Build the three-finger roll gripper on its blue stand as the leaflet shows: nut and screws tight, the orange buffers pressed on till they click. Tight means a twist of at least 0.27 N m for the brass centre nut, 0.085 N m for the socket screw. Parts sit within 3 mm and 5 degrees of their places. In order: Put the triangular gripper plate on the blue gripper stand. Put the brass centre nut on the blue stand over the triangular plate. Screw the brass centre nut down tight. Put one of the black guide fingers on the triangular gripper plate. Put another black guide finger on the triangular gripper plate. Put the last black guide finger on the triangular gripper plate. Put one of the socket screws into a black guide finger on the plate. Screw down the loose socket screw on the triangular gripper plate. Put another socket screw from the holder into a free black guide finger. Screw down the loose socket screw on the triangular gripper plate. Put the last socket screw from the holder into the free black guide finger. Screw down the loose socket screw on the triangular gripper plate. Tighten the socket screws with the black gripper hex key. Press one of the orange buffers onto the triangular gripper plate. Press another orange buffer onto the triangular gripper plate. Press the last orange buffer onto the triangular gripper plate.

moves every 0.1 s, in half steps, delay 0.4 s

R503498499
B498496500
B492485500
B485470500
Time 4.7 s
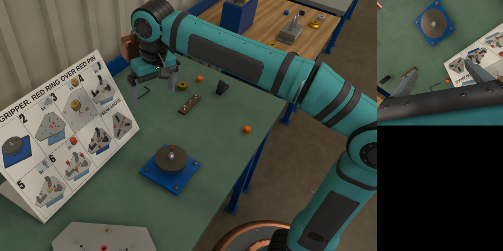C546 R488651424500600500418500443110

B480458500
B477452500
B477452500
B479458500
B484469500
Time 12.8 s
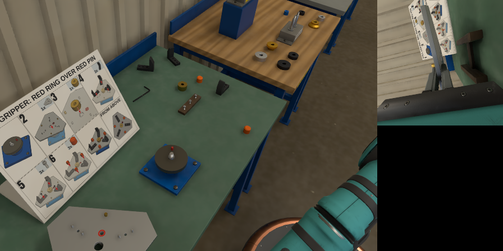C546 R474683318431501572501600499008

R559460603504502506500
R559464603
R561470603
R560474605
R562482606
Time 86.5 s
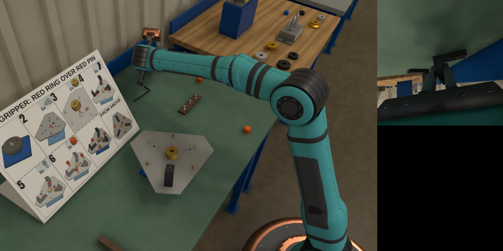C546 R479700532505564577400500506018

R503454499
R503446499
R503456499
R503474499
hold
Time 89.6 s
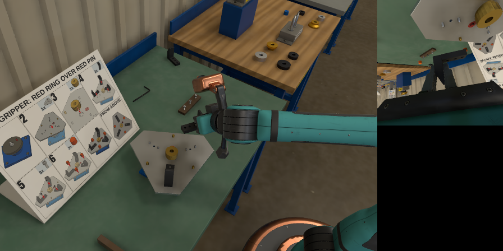C546 R523670421466563569410500455017

hold
hold
hold
hold
R501498498
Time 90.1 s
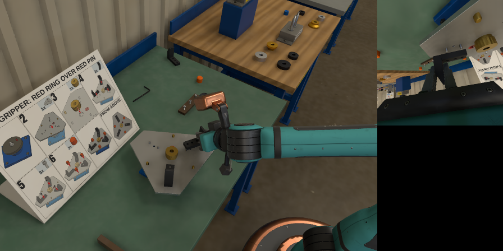C546 R525679417465564568411500454017

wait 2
R499500497
R495502496
R495506496
R497508497
R501508498
R503508499
R503508499
R501510498
R501510498
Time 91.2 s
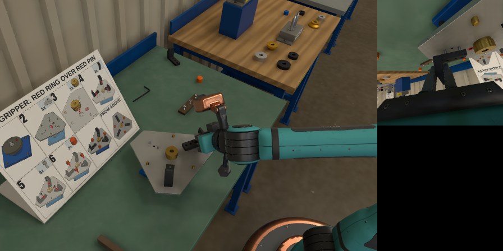C546 R524680416465564568411500454017

R501510498
R501506498
hold
R501502498500500500500
hold
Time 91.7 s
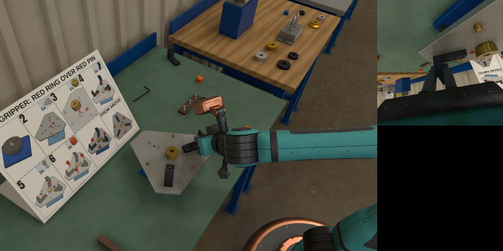C546 R524682416465564568411500454017

hold
R501498498
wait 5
R501498498500500500517
hold
hold
hold
hold
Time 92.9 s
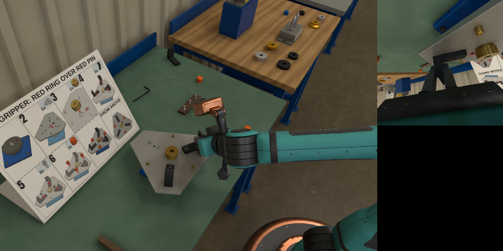C546 R524683416465564568411500454017

hold
R509474484
R514444476500500500516
R515406491
R508384523500498500500
R498376568498498499500
R488382601498496499500
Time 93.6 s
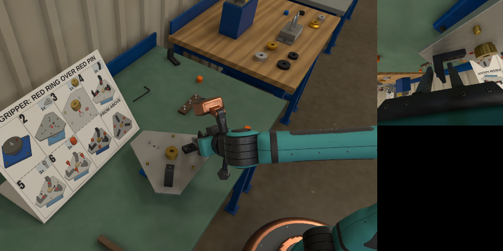C546 R524682416465564568411500454034

R481400629498496499500
R479420645498496499500
R477444655498496499500
R476464661498494499500
R474486667498494499500
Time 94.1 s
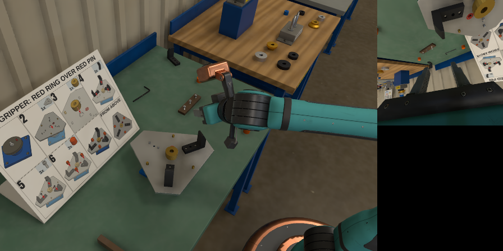C546 R524657426464565567412500452050

R473500669498494499500
R473516669
R472526666499496497500
R473536664499496497500
R474544662499494497500
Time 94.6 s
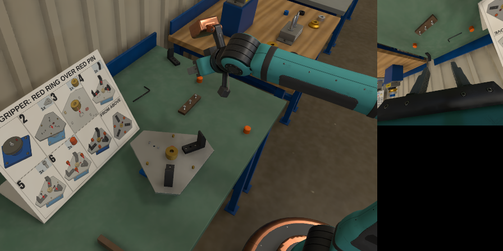C546 R518648460462568563414500448050

R473554660
R474560656498496499500
R473568653498496499500
R474572652498496499500
R473578649498496499500
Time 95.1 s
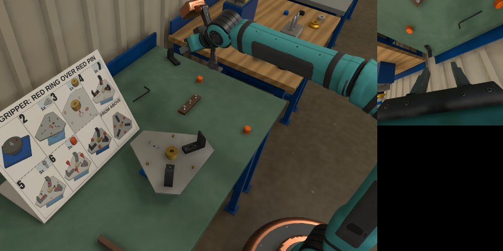C546 R512654496461570560416500445050

R472582640
R474580621500498500500
R476574598500498500500
R479564567
R482554542
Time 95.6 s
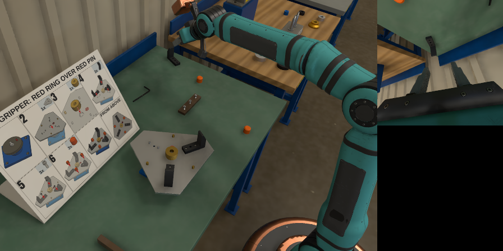C546 R506670530460572557418500442050

R487534521
hold
hold
hold
hold
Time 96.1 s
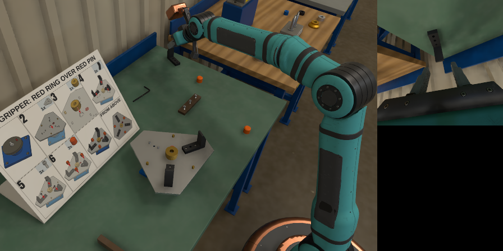C546 R501685548459572556419499442050

R498512504501500498500
R495524511
R491534516
R489534517
R489532515
R489530515
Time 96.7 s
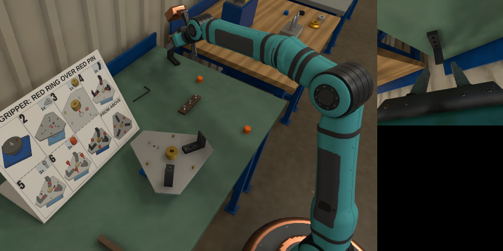C546 R500687549459572556419500442050

R489532515
R489530515
R490524513
R494516510
R498510506
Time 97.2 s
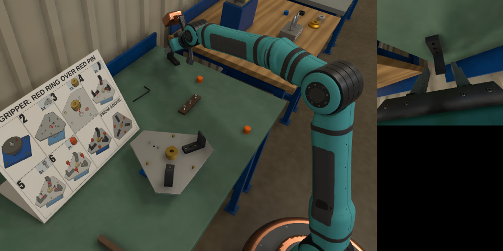C546 R497695553460572556419500442050

R499504502
hold
hold
R501496498500500500460
R501496498500500500460
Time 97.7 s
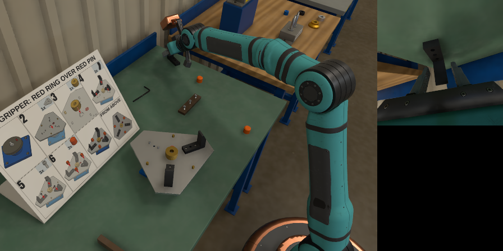C546 R495700555460572556419500442050

R503496499500500500460
R503498499500500500473
hold
hold
R501490498
R501480498
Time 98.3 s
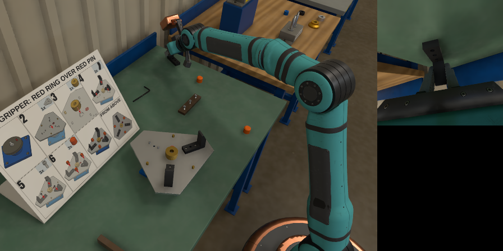C546 R495700555460572556419500442023

R501462498
R501446498
R501448498
hold
hold
hold
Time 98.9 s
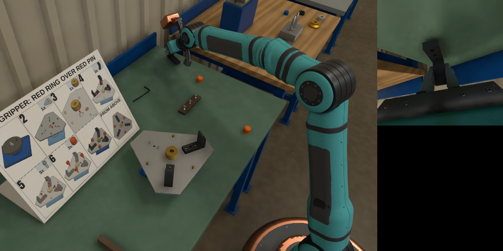C546 R495698555460572556419500442023

hold
R499488471502498501500
R494478441502496501500
R489462400500494500500
R488454374500492500500
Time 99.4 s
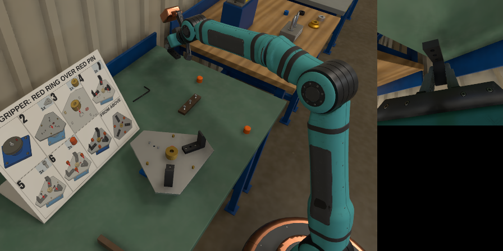C546 R495692555460572556419500442023

R483450354500488500500
R484448346500488500500
R483448343498486499500
R483448343498486499500
R481450343497486501500
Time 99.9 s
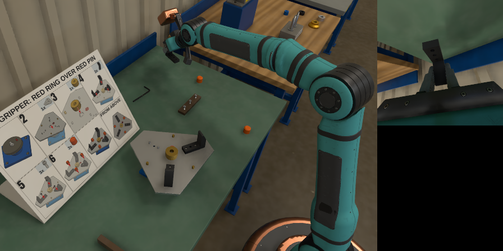C546 R494687541458572556421501439023

R482450341499486502500
R482454339499486502500
R482458339500486500500
R482462339498486499500
R481466338498486499500
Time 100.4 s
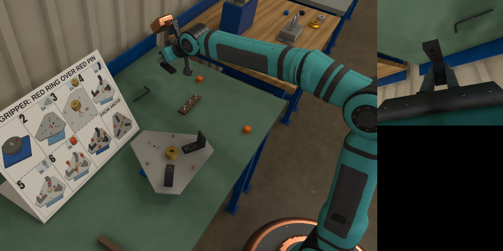C546 R489675504452571551427501431023

R481472336497486501500
R482476334499486502500
R482486334500486500500
R482498334498486499500
R482516339498486499500
